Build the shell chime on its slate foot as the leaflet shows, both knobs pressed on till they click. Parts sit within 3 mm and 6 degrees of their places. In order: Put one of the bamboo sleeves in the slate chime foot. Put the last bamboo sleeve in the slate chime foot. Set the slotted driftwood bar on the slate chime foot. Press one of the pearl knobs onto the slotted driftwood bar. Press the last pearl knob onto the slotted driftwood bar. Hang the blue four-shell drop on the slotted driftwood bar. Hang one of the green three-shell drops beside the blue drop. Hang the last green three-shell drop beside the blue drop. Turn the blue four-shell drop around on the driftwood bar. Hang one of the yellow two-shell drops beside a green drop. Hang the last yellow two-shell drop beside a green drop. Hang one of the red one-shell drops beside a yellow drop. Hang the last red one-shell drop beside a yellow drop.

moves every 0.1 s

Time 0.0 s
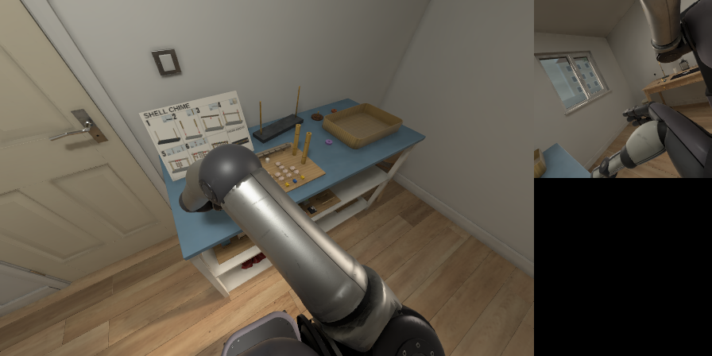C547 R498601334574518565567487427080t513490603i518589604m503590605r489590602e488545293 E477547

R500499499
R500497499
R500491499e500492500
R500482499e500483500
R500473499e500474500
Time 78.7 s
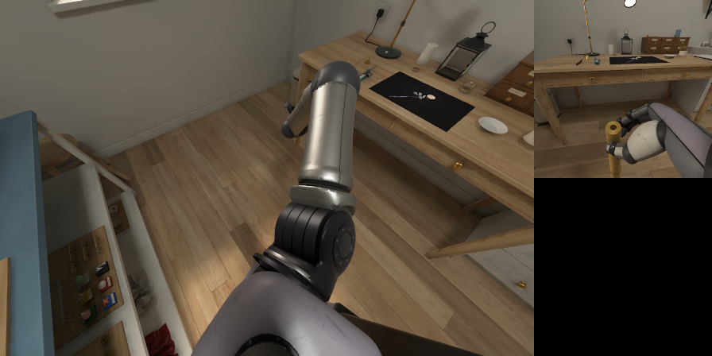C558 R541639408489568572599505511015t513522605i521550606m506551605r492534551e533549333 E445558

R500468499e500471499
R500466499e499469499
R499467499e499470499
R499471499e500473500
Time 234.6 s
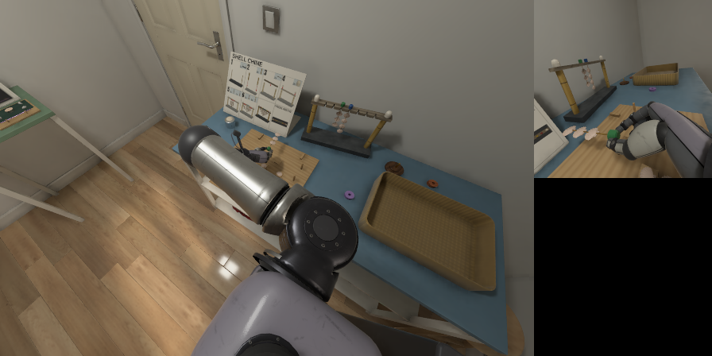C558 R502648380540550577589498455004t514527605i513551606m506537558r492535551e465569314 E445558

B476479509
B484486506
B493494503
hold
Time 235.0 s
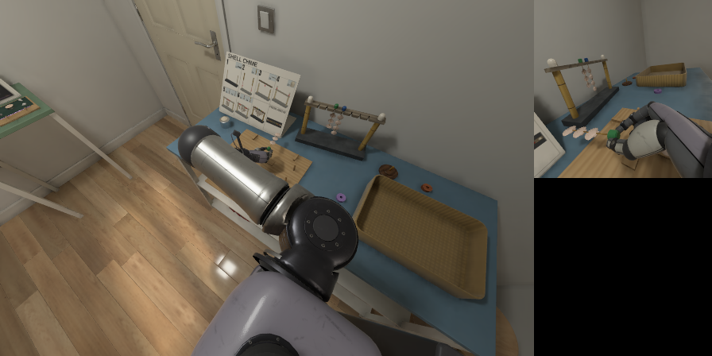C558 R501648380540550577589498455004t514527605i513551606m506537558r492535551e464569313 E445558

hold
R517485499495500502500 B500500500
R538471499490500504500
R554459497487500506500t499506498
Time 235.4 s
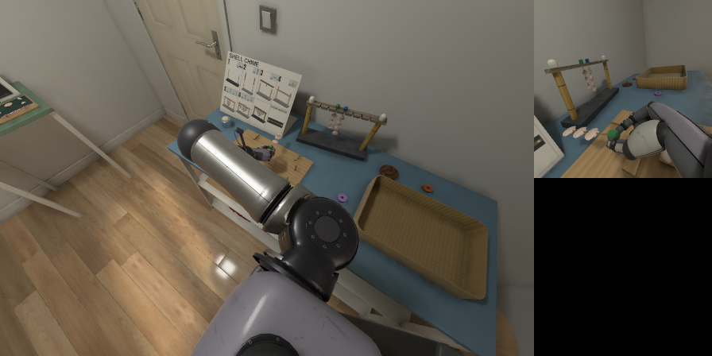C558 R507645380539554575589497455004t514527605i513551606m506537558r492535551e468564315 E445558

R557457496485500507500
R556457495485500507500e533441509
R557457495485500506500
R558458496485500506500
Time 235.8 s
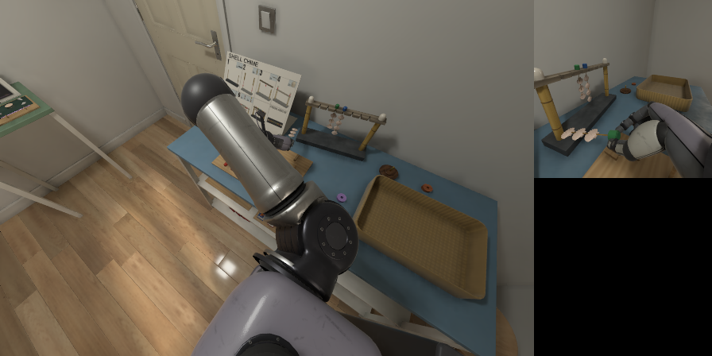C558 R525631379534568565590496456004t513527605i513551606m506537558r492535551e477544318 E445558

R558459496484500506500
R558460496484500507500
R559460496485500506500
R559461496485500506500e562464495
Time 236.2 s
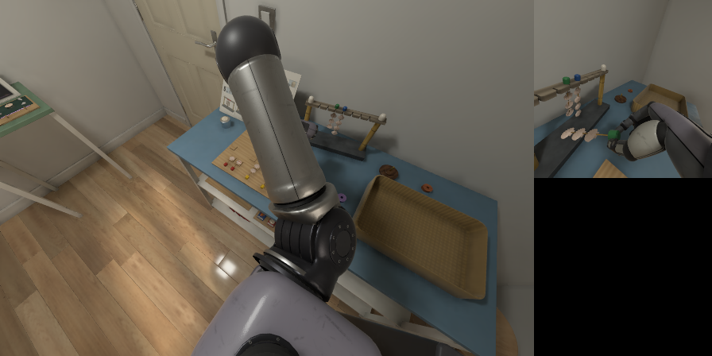C558 R544618378528581551590496457004t513527605i513551606m506537558r492535551e496527319 E445558

R559461496485500506500e562471491
R560462496485500506500e562477489
R559464496485500506500e554484489
R556468496488499505500e537490492
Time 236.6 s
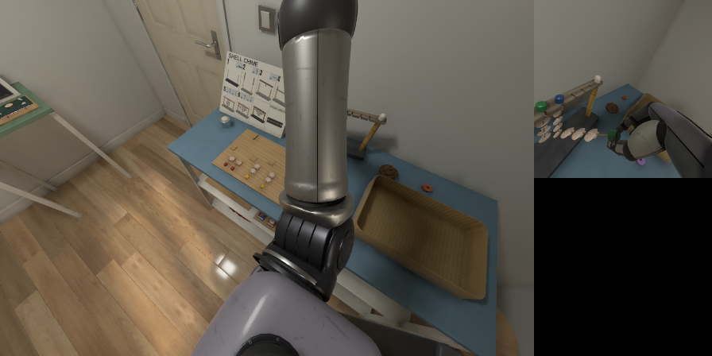C558 R564605377522591536591495458004t513527605i513551606m506537558r492535551e517518316 E445558

R548472496492499503500e520495495
R531480498e508498498
R515489498498500500500e503500500
Re501501501
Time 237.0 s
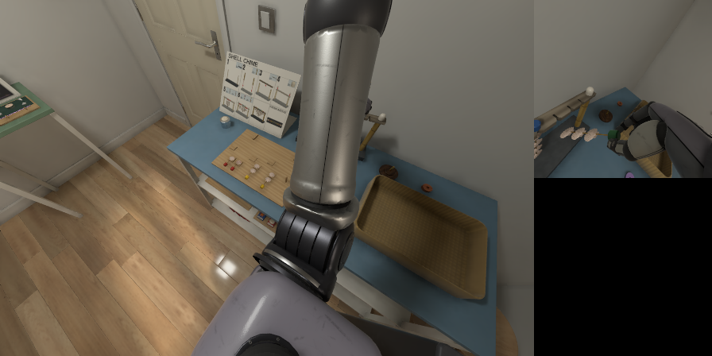C558 R576599375518594530591495459004t513527605i513551606m506537558r492535551e522517314 E445558

hold
hold
R499499500
hold
hold
R499499499
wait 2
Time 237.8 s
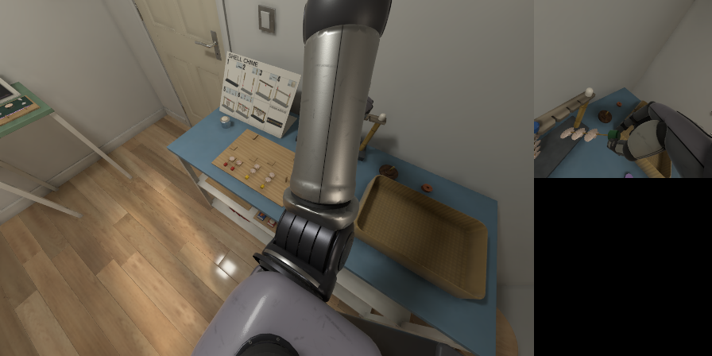C558 R576598375519594529591495459004t513527605i513551606m506537558r492535551e522517314 E445558

R503504506500503500500
R506511513500505501500
R509518520499505501500
R511522523
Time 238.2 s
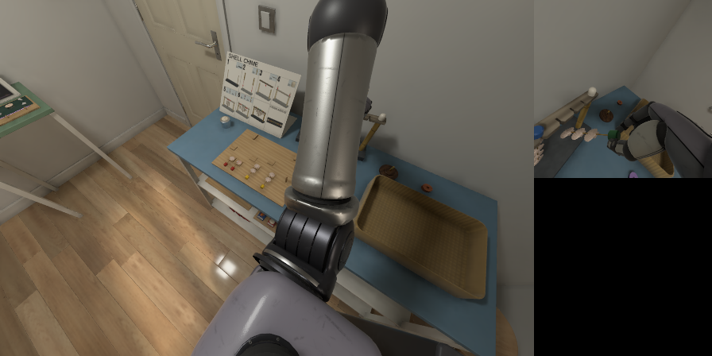C558 R579602380519594528589495455004t513527605i513551606m506537558r492535551e524521318 E445558

R511524524500501500500
R511524524
R510523524
R510520524
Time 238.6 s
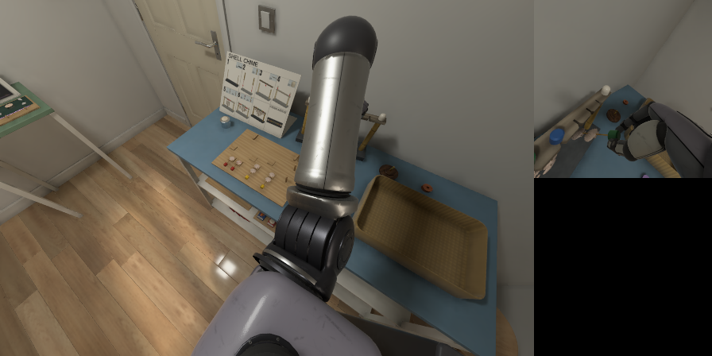C558 R582611388519594527589495454004t513527605i513551606m506537558r492535551e529531325 E445558

R508514521500500499500
R507507518
R506502516
R506499515500499499500
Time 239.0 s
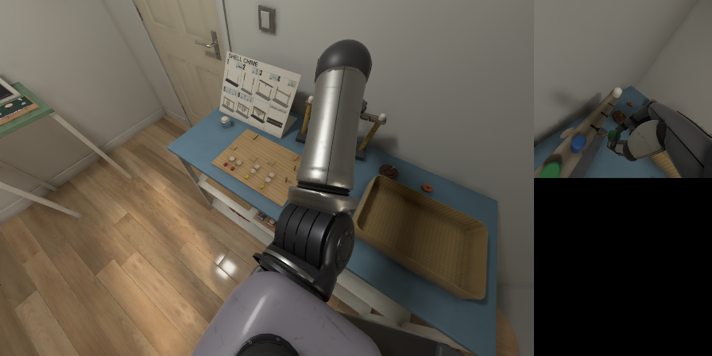C558 R585613395520594527589494454004t513527605i513551606m506537558r492535551e532539329 E445558

R506499514
R506499513
R505499513501500499500
R505499512501500499500
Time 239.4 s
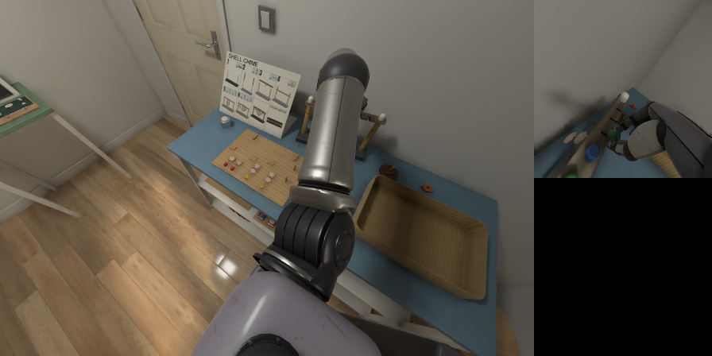C558 R587613400521594527589493455004t513527605i513551606m506537558r492535551e535545331 E445558

R505499511500499498500t502506499i501493498
R504499510
R504500508
R503501505
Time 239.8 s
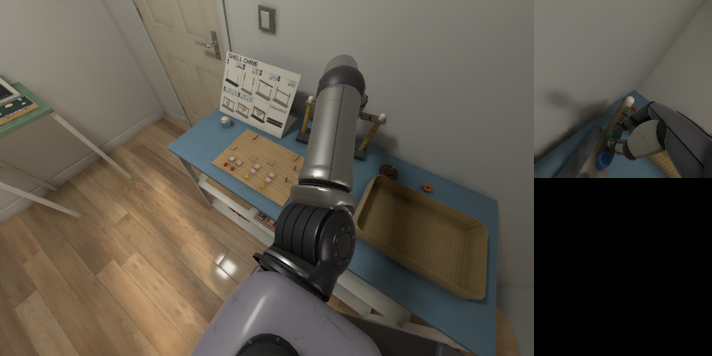C558 R589614403522594527589492456004t514527605i513551606m506537557r492535551e536550332 E445558

R502502502
hold
hold
hold
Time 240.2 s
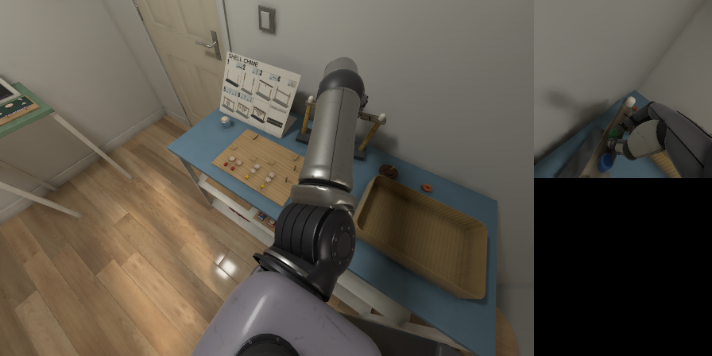C558 R589614404522594527589492456004t514527605i513551606m506537557r492535551e537552333 E445558

hold
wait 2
Rt500503499i500497499
Rt501500500i500499500
Rt500498500i500502500
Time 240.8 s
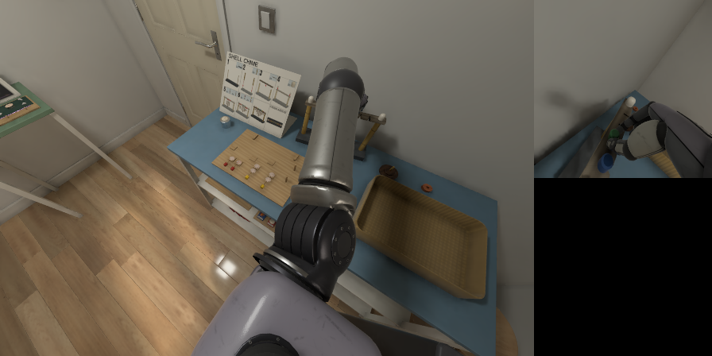C558 R589614404522594527589492456005t514526605i513551606m506537557r492535551e537552333 E445558

Rt500497500i500503500
Rt500496500i500504500
Rt500496500i500505500m500500501r500500501
Rt499496500m500500502r500499503
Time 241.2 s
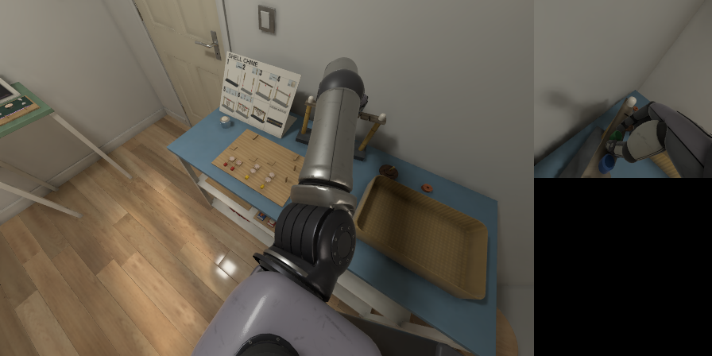C558 R589614404522594527589492456010t514523605i513555606m506537558r492535551e537552333 E445558

Ri500502500
Rt499499500m500500502r500499503
Rt499500499m500500502
R498495498
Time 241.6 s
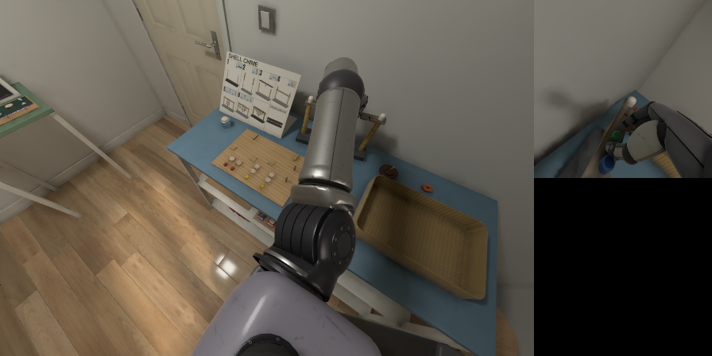C558 R589614404522594527589492456013t513521605i513557606m506537560r492533555e537552333 E445558

R496487497t499500499m500500502e494491499
R492483491502499498500t499500500r500500501
R488483481506499496500
R485488469511500494500
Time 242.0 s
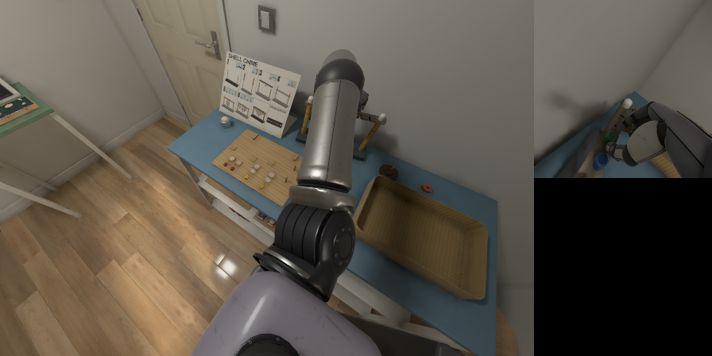C558 R587611402523593529590491456013t512521604i513557606m506537562r492533555e533545331 E445558

R483493458515501493500
R484497459515501494500
R489500471
hold
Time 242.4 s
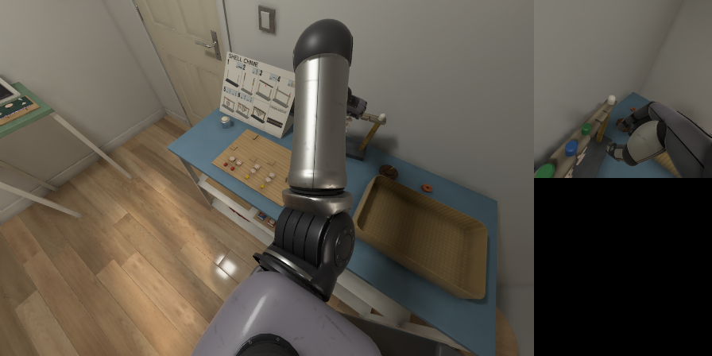C558 R583609391530585543589492455012t512522604i513557606m506537562r492533556e521531327 E445558

hold
hold
hold
hold
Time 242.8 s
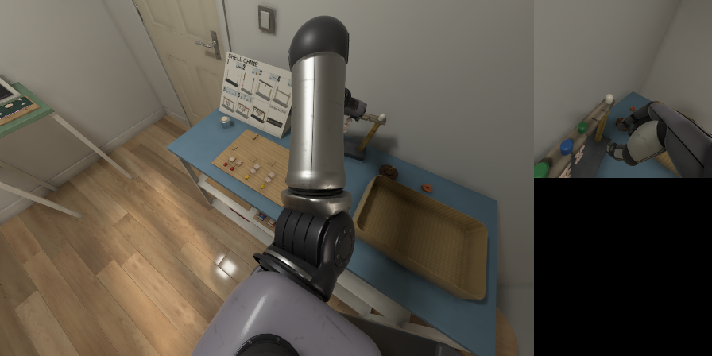C558 R582609390530585544589492454012t512522604i513557606m506537562r492533556e520531326 E445558

hold
hold
R499499499
hold
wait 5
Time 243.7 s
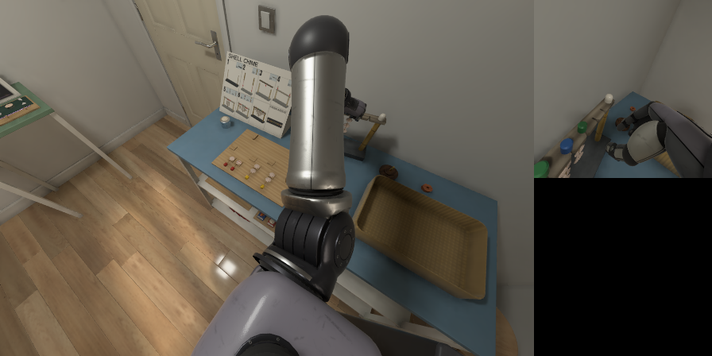C558 R582609390530585544589492454012t512522604i513557606m506537562r492533556e520531326 E445558

R506498512495500502500
R512496526490501504500
R517495536487501506500
R518496536486502507500
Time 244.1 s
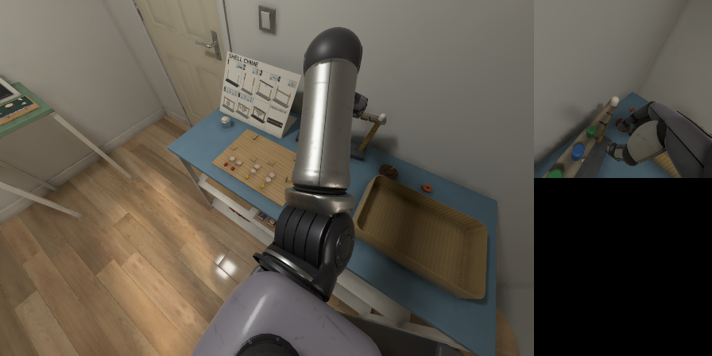C558 R585608397527589536589491455012t512522604i513557606m506537562r492533556e529536329 E445558

R514496525490501506500
R508496512
R503496503498500501500
R500497499500500500500
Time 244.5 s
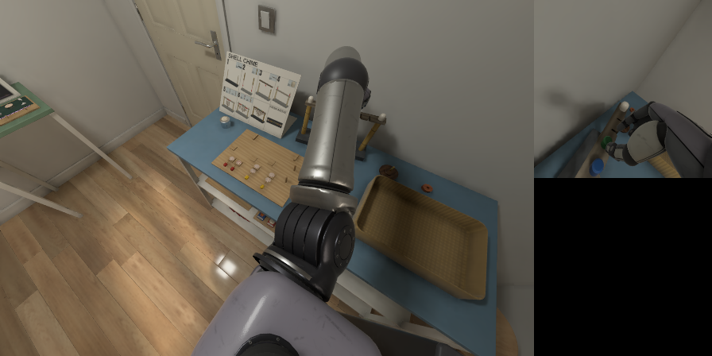C558 R588608402522594527589492454012t512522604i513557606m506537562r492533556e535547331 E445558

hold
hold
hold
hold
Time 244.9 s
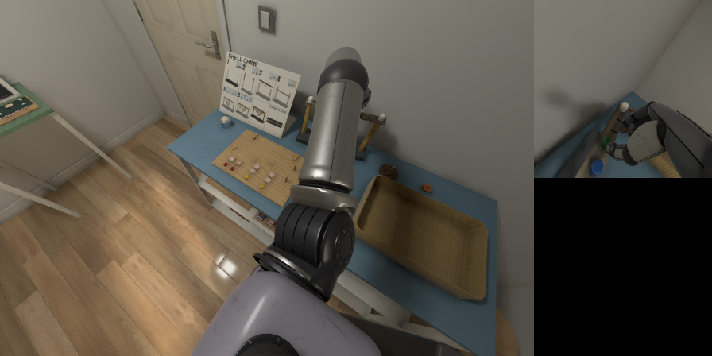C558 R589608403523594527589492454012t512522604i513557606m506537562r492533556e536547331 E445558

hold
R500503501
R501508503
R502512503
R501512502
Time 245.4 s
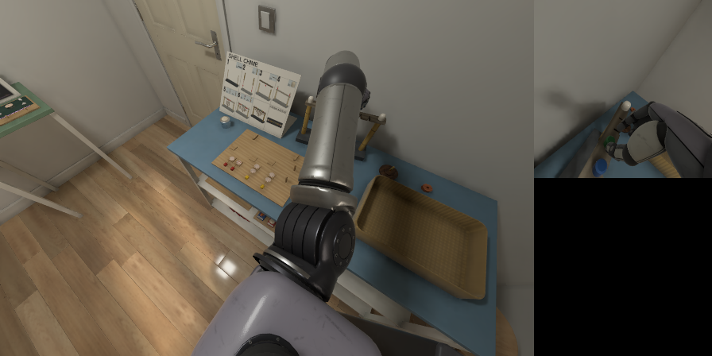C558 R589610404523594527589492454012t512522604i513557606m506537562r492533556e536550332 E445558

R501512500
R500510499
hold
R499503499
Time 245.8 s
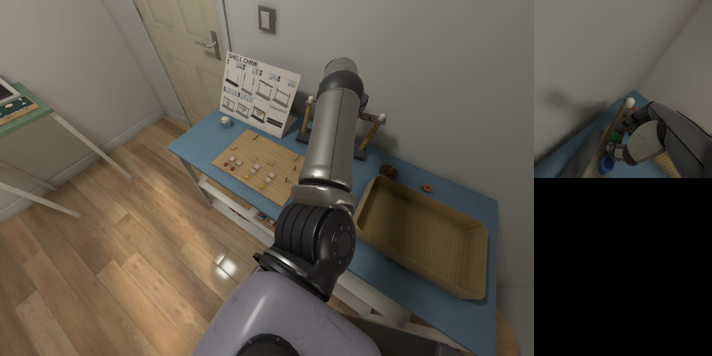C558 R589614404523594527589492454012t512522604i513557606m506537562r492533556e537553333 E445558

hold
Rt501504500i500495499
Rt500504500i500494499
Rt500504500i500494500
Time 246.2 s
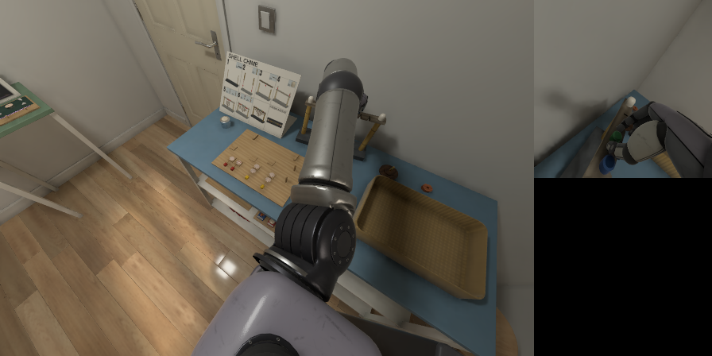C558 R589614404523594527589492454008t513524604i513554605m506537562r492533556e537553333 E445558

Rt500504500i500496500
Rt500504500i500496500
Rt500502499i500497499
Rt500503499i500496499m500500498r500500498
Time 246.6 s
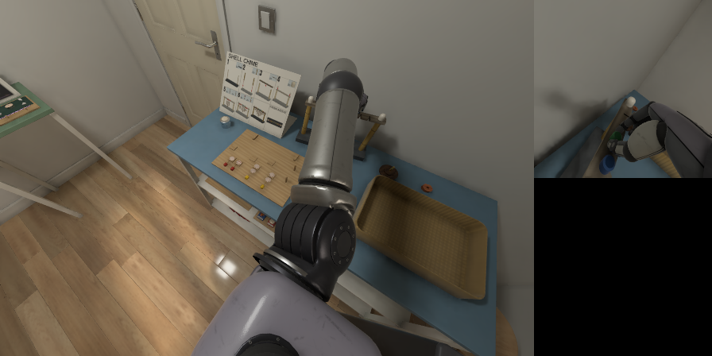C558 R589614404523594527589492454005t513526604i513551606m506537562r492533556e537553333 E445558

Rt500505499i501494499m500500497
Rr500500497
Rm500500497
hold
Rr500501498
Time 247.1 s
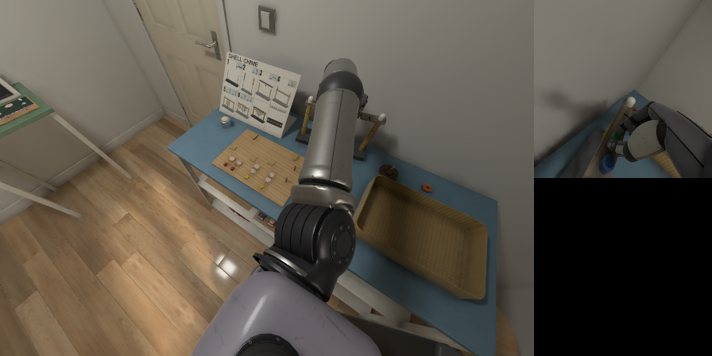C558 R589614404523594527589492454005t512526605i513550606m506537558r492534552e537553333 E445558

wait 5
Rt500503499i500498499
Rt500499500i500499500
Rt500498500i500502500
Rt500497500i500503500
Rt500496500i500504500
Rt500496500i499506500m500500501r500500501
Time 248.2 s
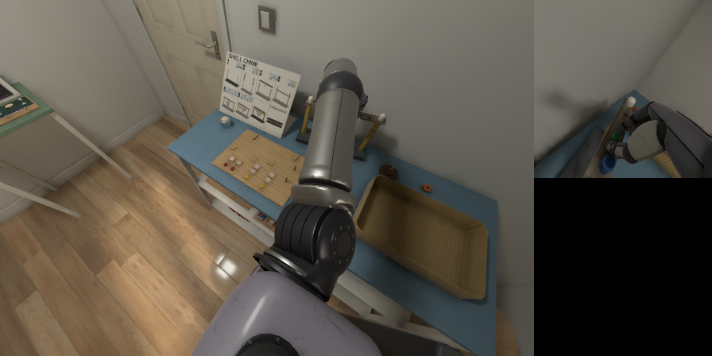C558 R589614404523594527589492454009t512523605i513553606m506537558r492534551e537553333 E445558

Rt500499500m500500502r500499503
Ri499502500m500499503
Rm500499503r500500503
Rm500500502
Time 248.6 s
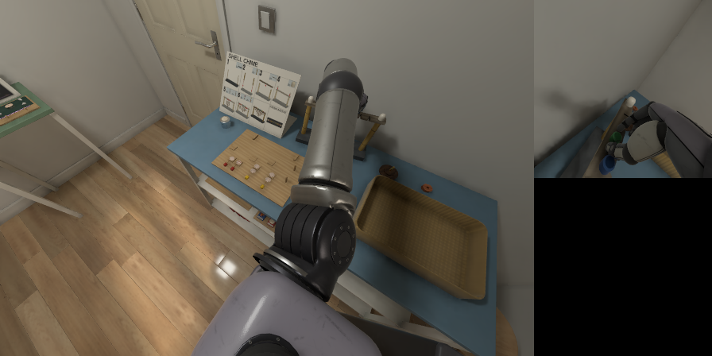C558 R589614404523594527589492454012t512522605i512557606m506536561r492534554e537553333 E445558

R498495497i500499499
R497487496m499501501
R493483491502500499500e491476495
R489484481506500497500e482461491
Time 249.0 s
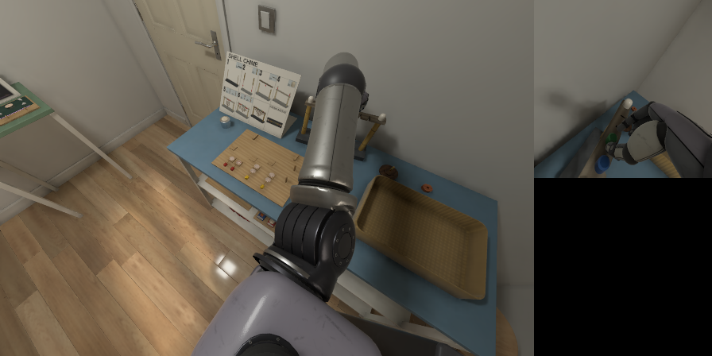C558 R588611403523593528589492454012t512522605i512556605m505537562r492534555e536549332 E445558

R485488469511500494500
R482493458515501492500
R484497460514501493500
R490499472509501496500
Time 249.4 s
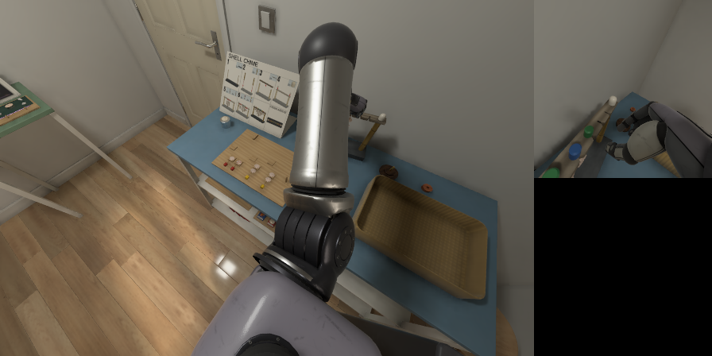C558 R583608392530586542588492453012t512522605i512556605m505537562r492534555e524533328 E445558

R496501486
hold
hold
hold
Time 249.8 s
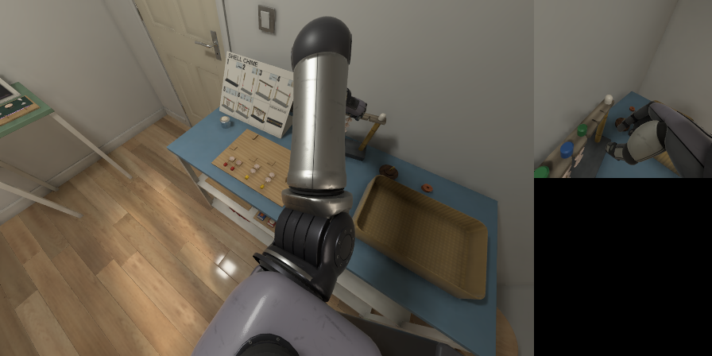C558 R583609390531585543588492453012t512522605i512556605m505537562r492534555e521531326 E445558

R498498498
hold
hold
hold
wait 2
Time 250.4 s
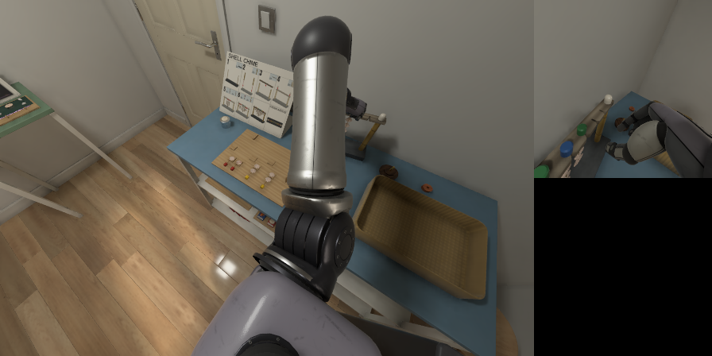C558 R582608390531585543588492453012t512522605i512556605m505537562r492534555e521531326 E445558

R497487508495495502500
R494475518489491504500
R492467526485487505500
R492466530483486505500
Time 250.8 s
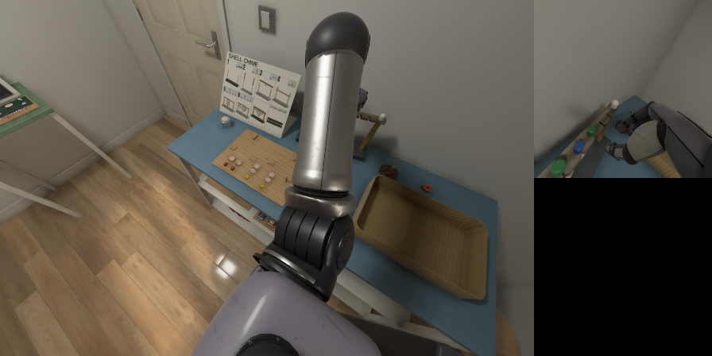C558 R581601396523591535592491463012t512522605i512556605m505537562r492534555e526530325 E445558

R492471534483486505500
R493479536483486506500
R498500531483486506500
R504519522483486506500
